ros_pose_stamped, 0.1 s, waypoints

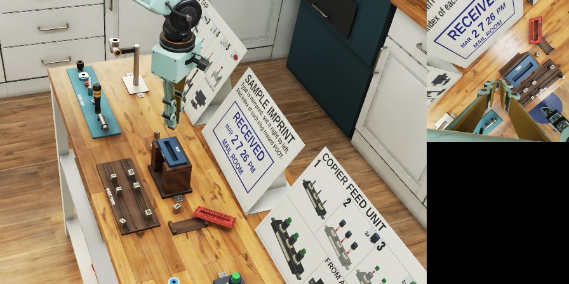R 908 84 161, 1 0 -100, -78 -62 -1, 13. Camera 436 -1068 1160, 35 67 -65, 92 -38 10
pose: {position: {x: 0.9077, y: 0.0836, z: 0.1613}, orientation: {x: -0.901, y: 0.435, z: -0.004, w: 0.004}}
gripper: {position: 0.0131}

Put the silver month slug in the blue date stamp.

pose: {position: {x: 0.9031, y: 0.0526, z: 0.1782}, orientation: {x: -0.859, y: 0.511, z: 0.000, w: -0.001}}
gripper: {position: 0.0090}
